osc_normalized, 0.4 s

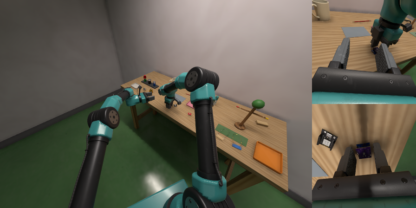R 673 -411 26, 0 0 -100, -51 86 0, 37. L 754 -273 121, 0 -100 0, -100 0 1, 54. Camera 49 -31 660, 71 -28 -65, -37 -93 0

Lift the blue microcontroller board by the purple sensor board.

[0.000, 0.001, -0.006, 0.013, -0.003, 0.000, 1.00, 0.000, 0.000, 0.000, 0.000, 0.000, 0.000, -0.14]
